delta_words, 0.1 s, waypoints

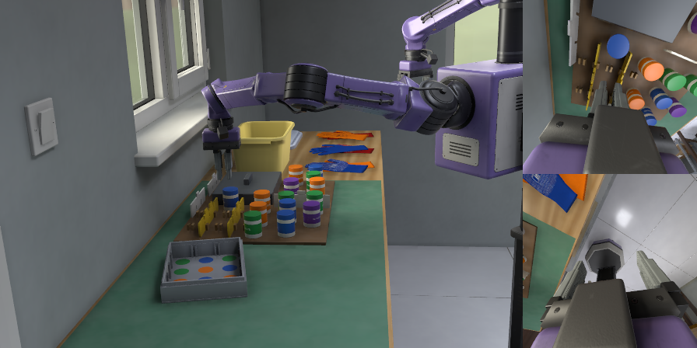R 469 363 2038, 0 100 0, 85 0 53, 94. L -123 473 1661, 1 100 0, 100 -1 -6, 14. Base. Camera 604, -1 28 96, 100 5 0

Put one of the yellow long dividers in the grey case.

R right 0 L left 44 down 32 near 30 cw 5 B500500500
